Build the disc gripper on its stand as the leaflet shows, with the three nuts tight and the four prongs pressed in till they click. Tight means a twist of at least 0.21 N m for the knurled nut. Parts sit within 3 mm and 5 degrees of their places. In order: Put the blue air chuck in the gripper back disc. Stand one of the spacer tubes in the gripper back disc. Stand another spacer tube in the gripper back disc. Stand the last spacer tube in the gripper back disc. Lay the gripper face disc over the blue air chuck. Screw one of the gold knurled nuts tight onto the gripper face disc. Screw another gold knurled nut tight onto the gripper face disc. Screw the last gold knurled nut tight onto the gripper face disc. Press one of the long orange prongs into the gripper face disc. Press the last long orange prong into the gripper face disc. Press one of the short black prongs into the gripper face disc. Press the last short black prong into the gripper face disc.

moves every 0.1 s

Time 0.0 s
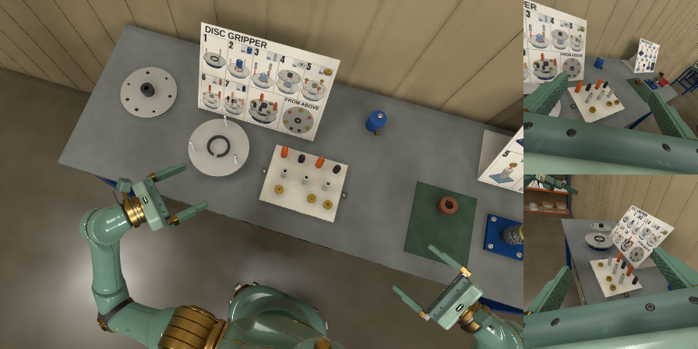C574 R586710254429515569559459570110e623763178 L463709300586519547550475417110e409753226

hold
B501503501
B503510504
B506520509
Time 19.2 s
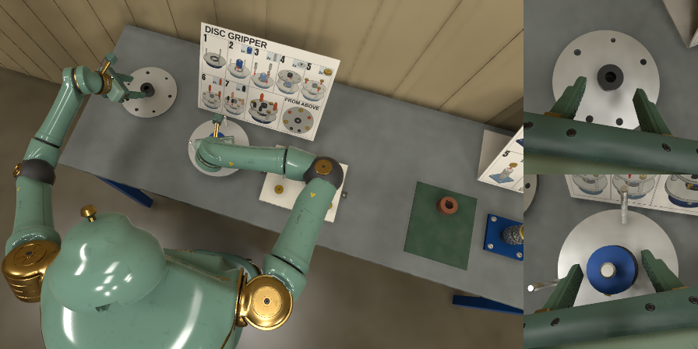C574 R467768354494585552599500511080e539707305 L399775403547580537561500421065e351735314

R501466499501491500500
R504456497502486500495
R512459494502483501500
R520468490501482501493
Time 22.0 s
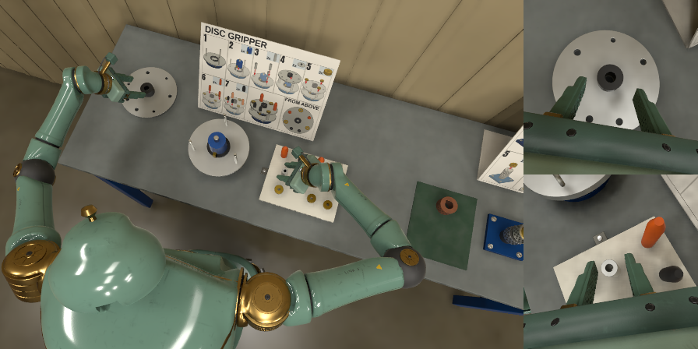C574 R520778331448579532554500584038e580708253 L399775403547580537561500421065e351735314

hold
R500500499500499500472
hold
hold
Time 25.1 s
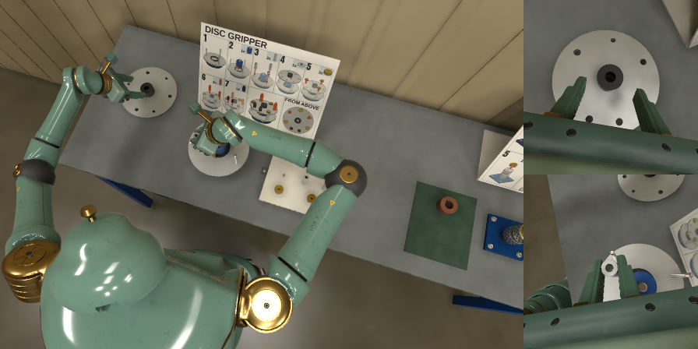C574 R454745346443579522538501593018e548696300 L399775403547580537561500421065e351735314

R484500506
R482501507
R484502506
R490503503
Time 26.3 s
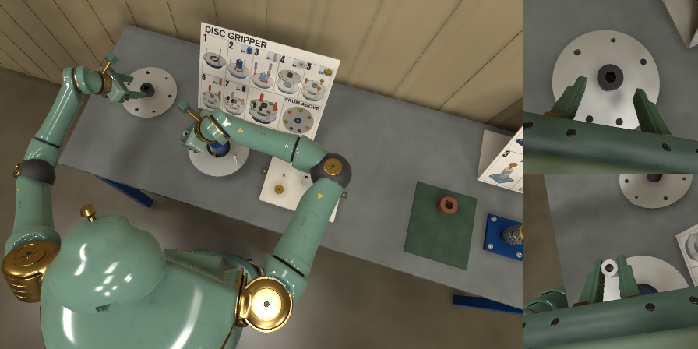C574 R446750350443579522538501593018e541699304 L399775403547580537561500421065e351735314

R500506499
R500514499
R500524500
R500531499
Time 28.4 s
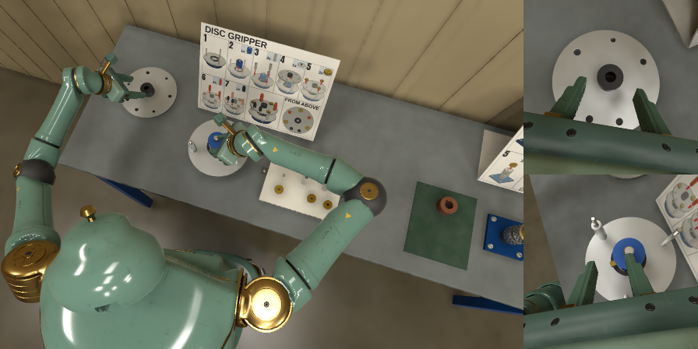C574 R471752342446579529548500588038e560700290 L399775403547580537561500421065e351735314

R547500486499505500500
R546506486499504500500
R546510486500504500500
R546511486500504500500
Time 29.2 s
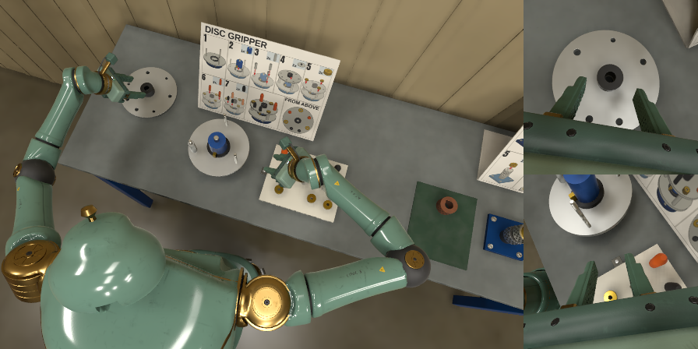C574 R512759330450579537560500580038e580702254 L399775403547580537561500421065e351735314

R545510487499504500500
R545510487500504500500
R545511487500505500500
R543510487500505500500
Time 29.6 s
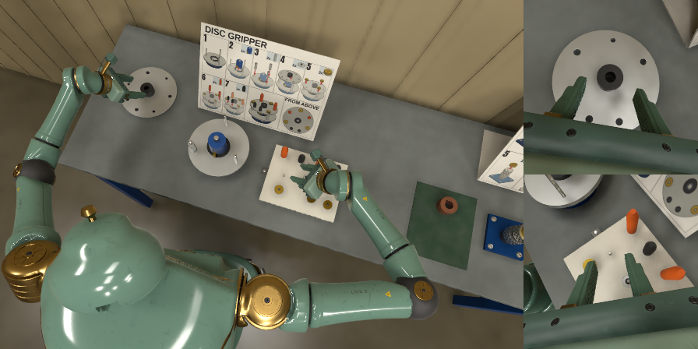C574 R532764324453578540565500576038e582702238 L399775403547580537561500421065e351735314

R533507490
R522505494500502499500
R511502497
hold
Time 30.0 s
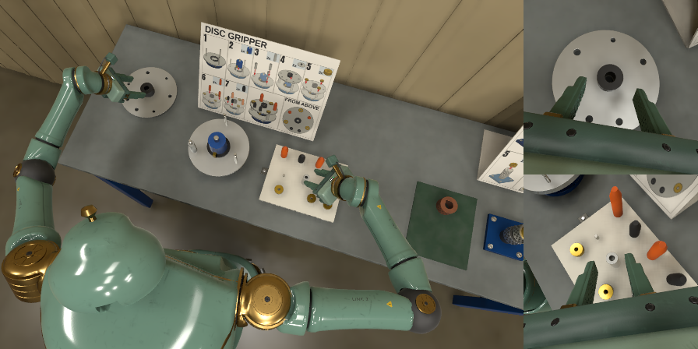C574 R541766322454579542567500574038e582702231 L399775403547580537561500421065e351735314

hold
R499500500
R499501500
R498505502
R495510504
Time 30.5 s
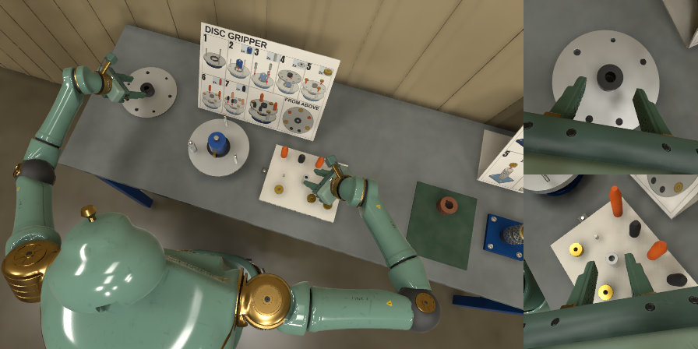C574 R540767322455579542567500574038e582702232 L399775403547580537561500421065e351735314

R492518506
R491522508
R493519506
R497514502
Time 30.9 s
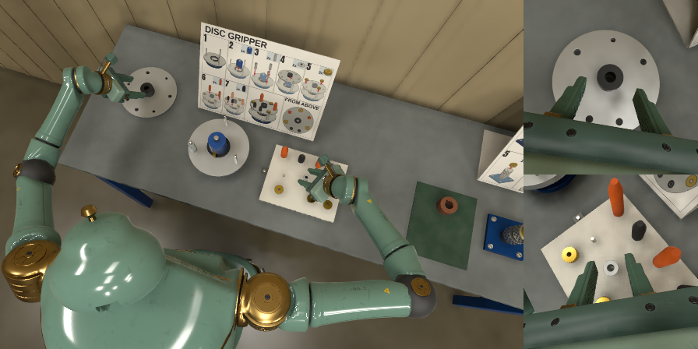C574 R537775326454579541567500574038e582704239 L399775403547580537561500421065e351735314

R499507500
hold
hold
R500499500500500500471
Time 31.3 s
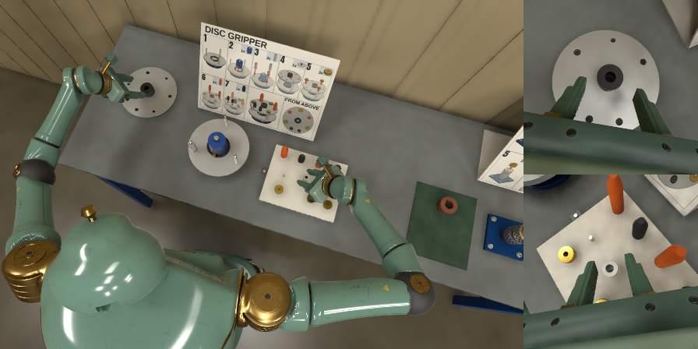C574 R537777326455579542567500574038e582705240 L399775403547580537561500421065e351735314

hold
hold
hold
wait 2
R500491499
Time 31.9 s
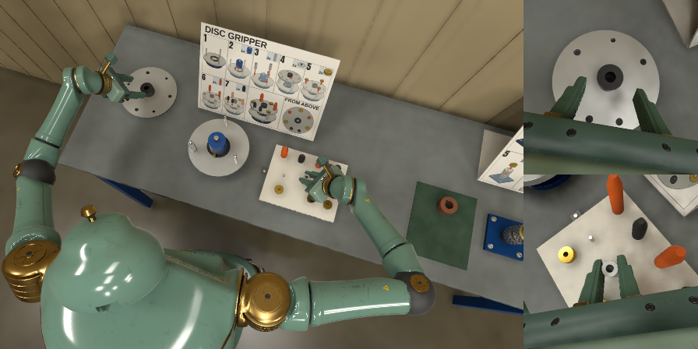C574 R537777326454579541567500574019e582705240 L399775403547580537561500421065e351735314

R498482501
R489477507
R479476514e500493515
R470478521e497496527
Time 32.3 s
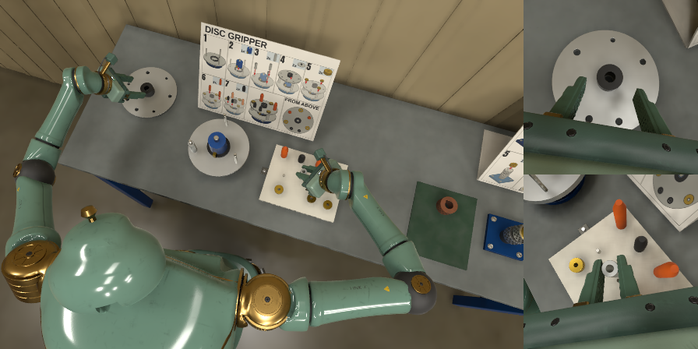C574 R532768329454579541567500574019e582703242 L399775402547580537561500421065e351735314

R465481526e495497535
R463485526
R463484526
R462483526500500500500
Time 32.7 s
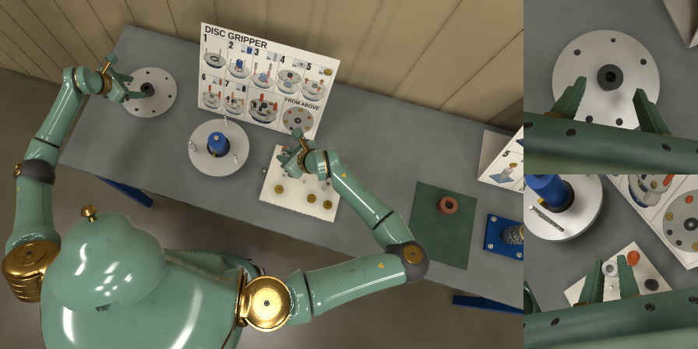C574 R516761341454579541567500574019e579702258 L399775403547580537561500421065e351735314

R462483527
R462484526
R463483526
R463483526
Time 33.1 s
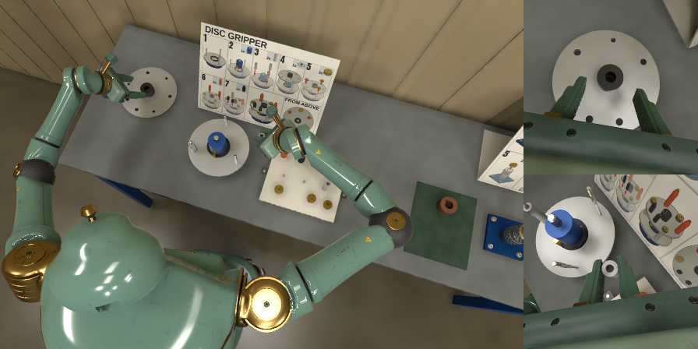C574 R499754353454579540567501574019e571700276 L399775403547580537561500421065e351735314

R463483526
R463484526500500499500e471489535
R465485525e470488532
R473488519
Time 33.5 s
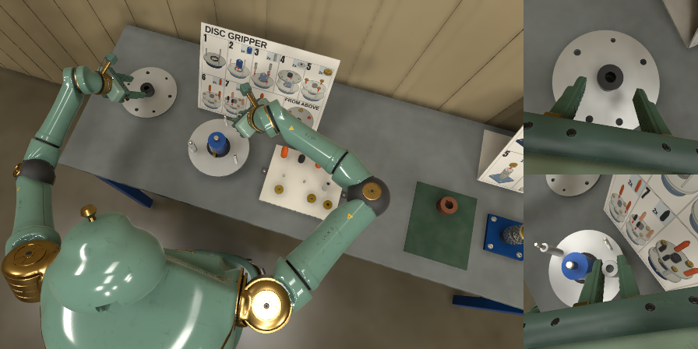C574 R483747365455580540567501574019e558695291 L399775403547580537561500421065e351735314

R483491512
R492495505
hold
hold
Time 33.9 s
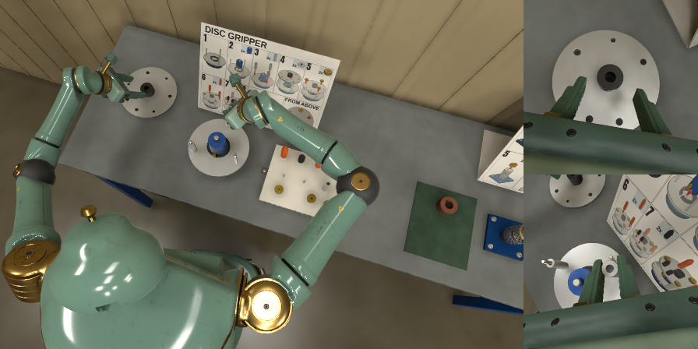C574 R478745368455579540567501574019e554694295 L399775403547580537561500421065e351735314

hold
R494500503
R488501507500500501500
R486502509
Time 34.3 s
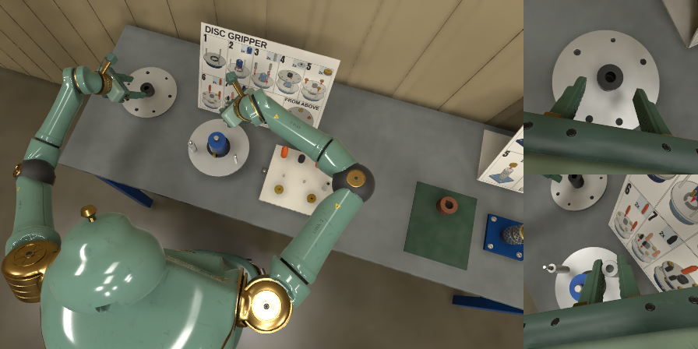C574 R475745370454579540567502574019e552695297 L399775403547580537561500421065e351735314

R488502508
R493503504501501500500
R498503500
R500504499
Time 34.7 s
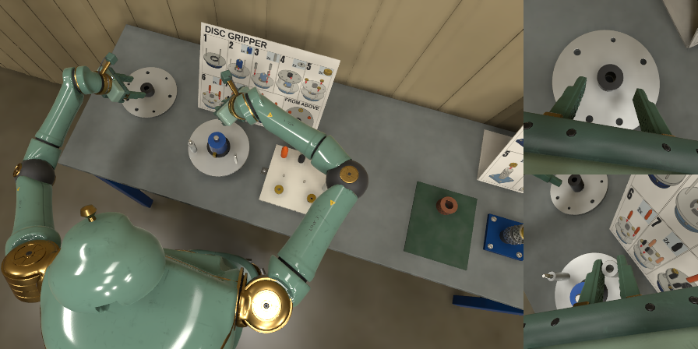C574 R472747372454579541567501574019e549696299 L399775403547580537561500421065e351735314

R501505499
R500505500
R500505499
R500503499
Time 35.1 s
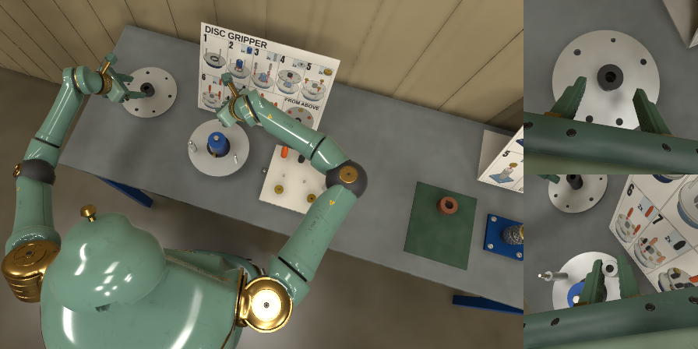C574 R472749372454579541567501574019e549697299 L399775403547580537561500421065e351735314

hold
hold
R500506499
R500514499
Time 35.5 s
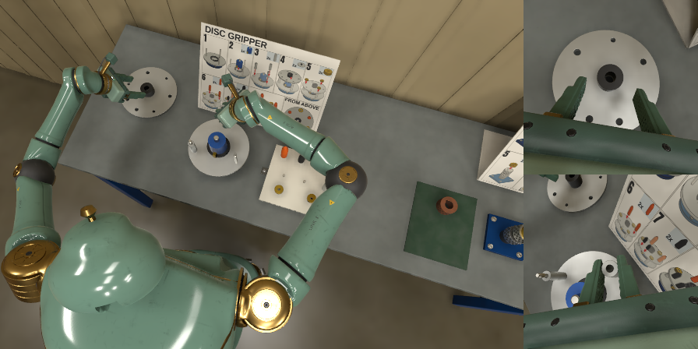C574 R472751372454579541567501574019e549698299 L399775403547580537561500421065e351735314

R500524499
R500531499
R500530499
R500524499
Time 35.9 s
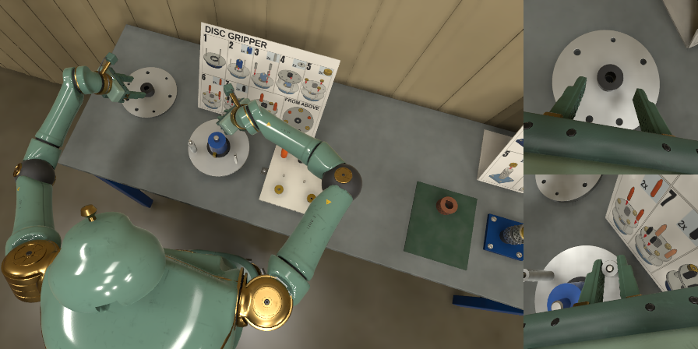C574 R472764372454579541568501574019e548705300 L399775403547580537561500421065e351735314

R500517499
R500510499500500500519
R500505499
hold
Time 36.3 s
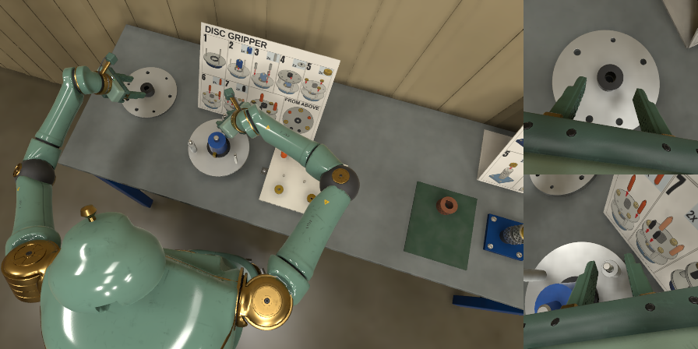C574 R472768372454579541567501574038e547708300 L399775403547580537561500421065e351735314

hold
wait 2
R501491499
R505483496
R518484488500502500500
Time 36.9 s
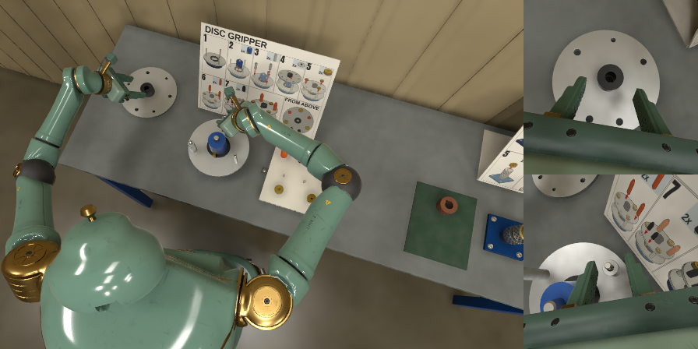C574 R473765371454579541568501574038e549706299 L399775403547580537561500421065e351735314

R532489479
R539494474500502500500
R541498473499502500500e532494468
R541500473499502500500e530494466
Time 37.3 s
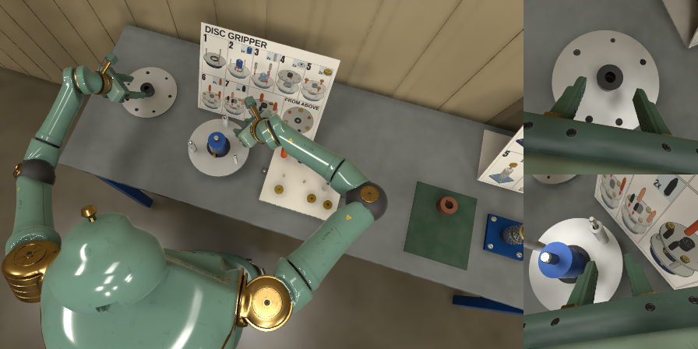C574 R489762361456579543570501571038e563703287 L399775403547580537561500421065e351735314

R541500473500502500500
R541500472500502500500
R541500472499502499500
R541500472499502499500
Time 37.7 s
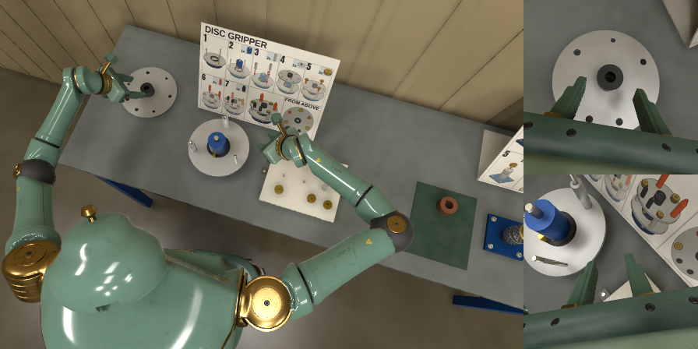C574 R507762349458579544573500569038e574702269 L399775403547580537561500421065e351735314

R541500473499502500500
R542501473499502500500
R542501473499502500500
R541500472499502499500
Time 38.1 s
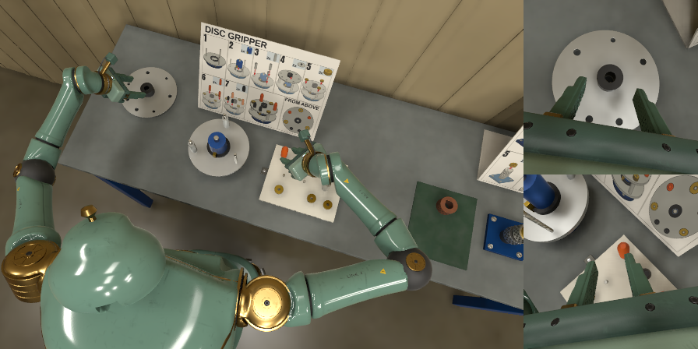C574 R525762337459579545575501566038e581702250 L399775403547580537561500421065e351735314

R541501472500503499500
R541502473
R541504473499502500500
R540506474499502500500
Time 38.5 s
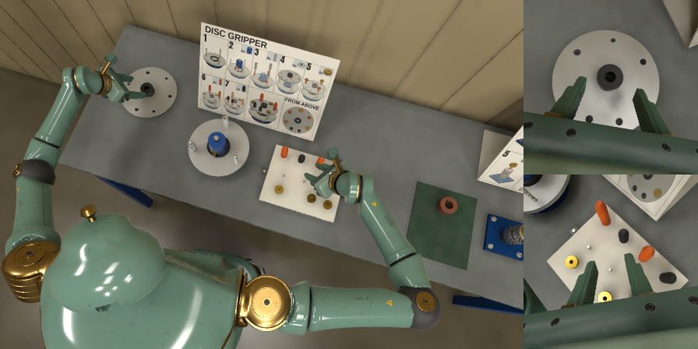C574 R544763325462580547577500563038e582701231 L399775403547580537561500421065e351735314

R537507476499502500500
R529506481
R519505487500501500500
R509503493
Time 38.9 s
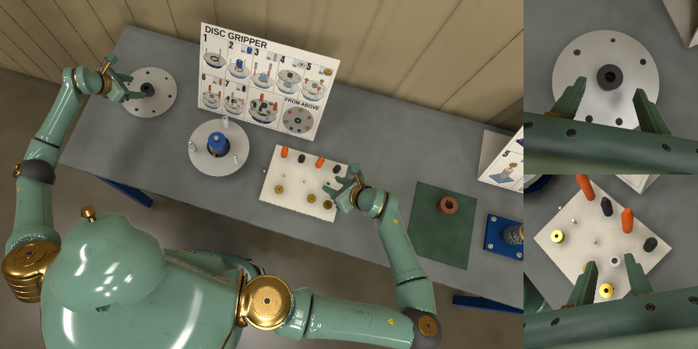C574 R556766316463580547579500562038e581701221 L399775402547580537561500421065e351735314

hold
hold
hold
hold
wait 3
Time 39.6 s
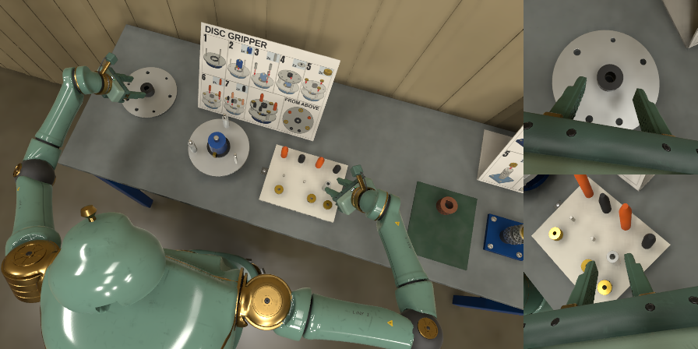C574 R557766316463580547579500561038e580700221 L399775403547580537561500421065e351735314

R498505503
R496511506
R494518508
R492522509500500499500
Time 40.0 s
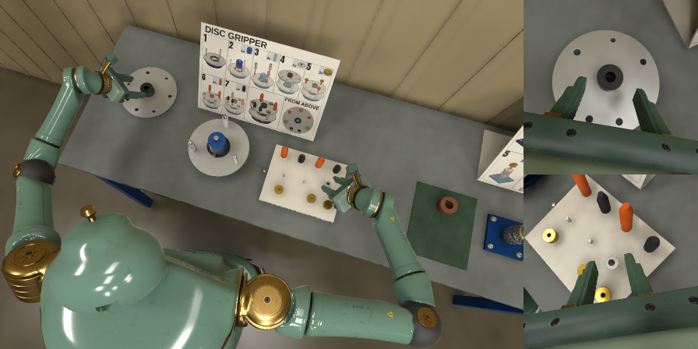C574 R555772319463580547579500561038e581701225 L399775403547580537561500421065e351735314

R494520507
R497514504
R499507501
hold
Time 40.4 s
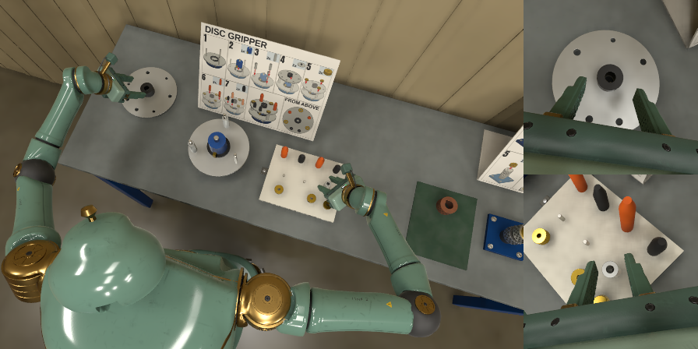C574 R554777321464580547579500561038e582702230 L399775403547580537561500421065e351735314

hold
R500499499500500500472
hold
hold
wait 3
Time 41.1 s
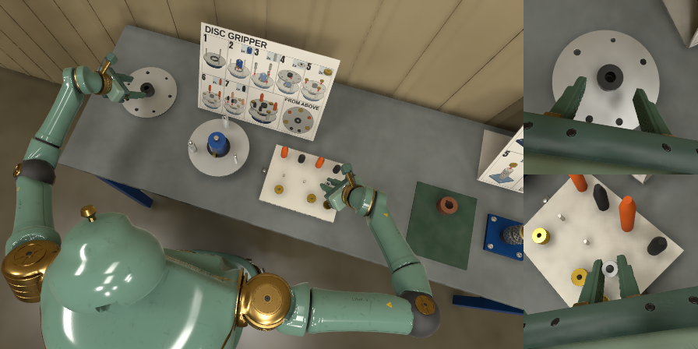C574 R554777320464580547579500561019e582702229 L399775403547580537561500421065e351735314

R500490500
R498480501
R484475503500498500500
R469474507500496500500
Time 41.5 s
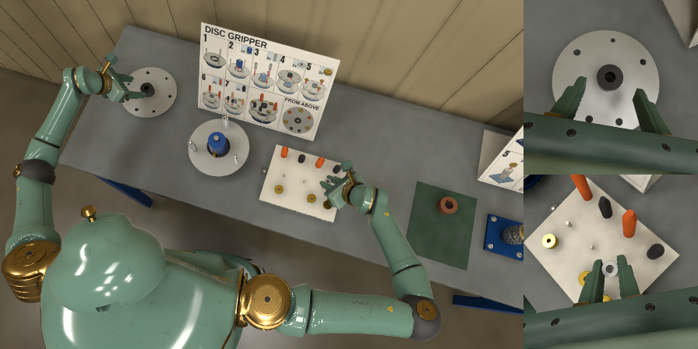C574 R551770321463580547578500562019e582702228 L399775402547580537561500421065e351735314

R459476510500494500500
R454480511499493500500
R451482511499492500500e501499530
R451482511500492500500e499495534
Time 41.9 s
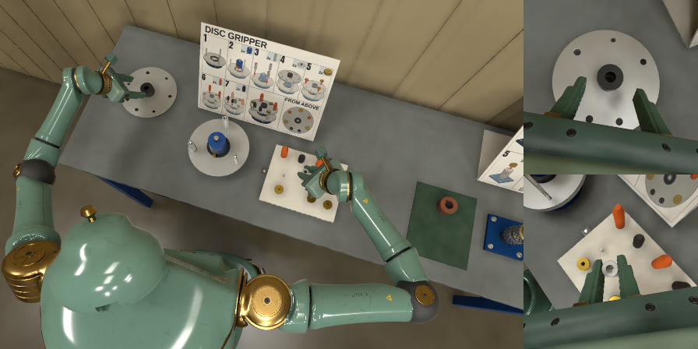C574 R531761326459581542572500570019e582702238 L399775403547580537561500421065e351735314

R452482511500493500500
R452482511500493500500
R451482511500492500500
R451481511500492500500
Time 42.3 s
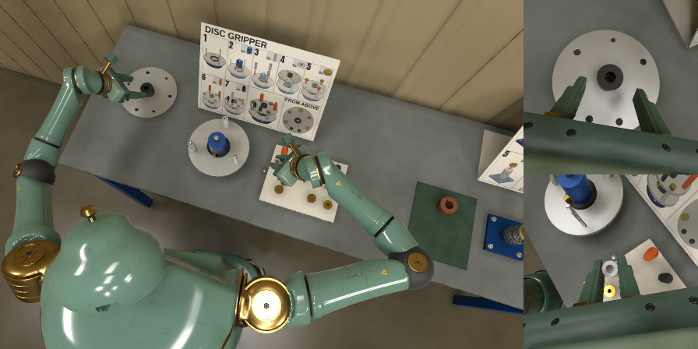C574 R510753332455581537563500578019e579699255 L399775403547580537561500421065e351735314

R452481511500493501500
R455483510500494501500
R464487507500495500500e485491531
R476490505501496500500e488492521
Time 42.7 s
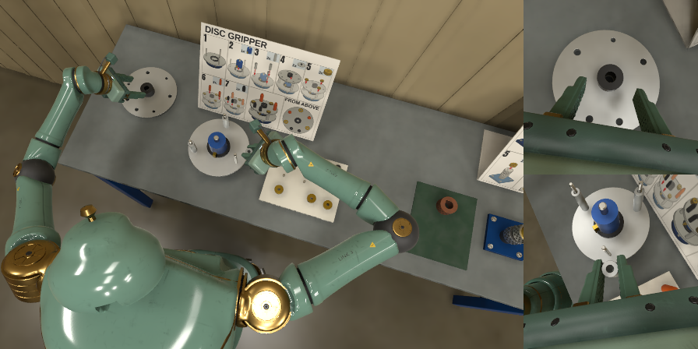C574 R490746336451581532555501583019e573696272 L399775403547580537561500421065e351735314

R488494502
R497498500
hold
hold
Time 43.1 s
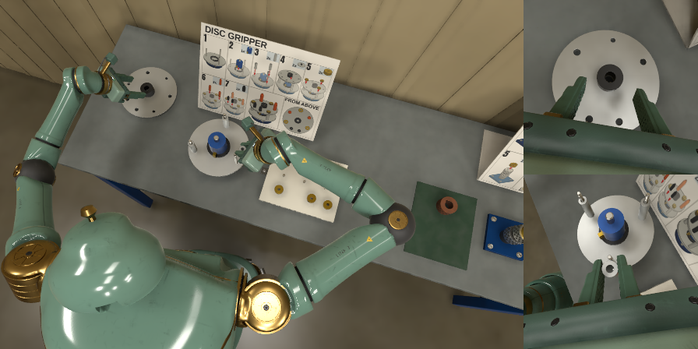C574 R487745337450581531554500584019e571695275 L399775403547580537561500421065e351735314

hold
hold
R493500502
R487501504
R485502505
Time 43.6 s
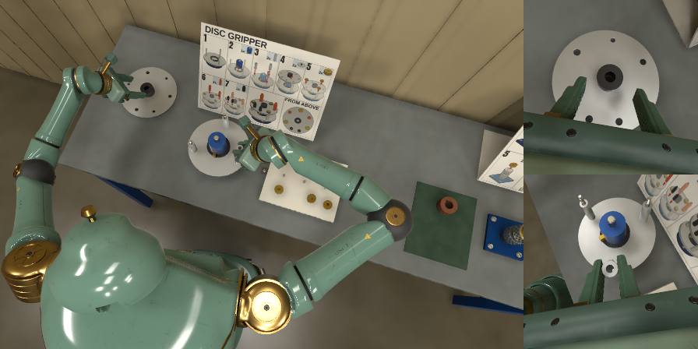C574 R484745338450581531554500584019e569695278 L399775403547580537561500421065e351735314

R486503504500500501500
R491503502
R498504500
R500505499
